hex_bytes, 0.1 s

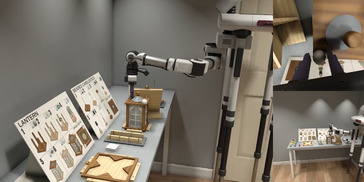R -14 490 1599, 0 100 1, 4 1 -100, 36. Base. Camera 672, 1 28 96, 100 -3 0

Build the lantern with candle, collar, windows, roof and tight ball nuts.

8008008008047FA55EAB1800800800
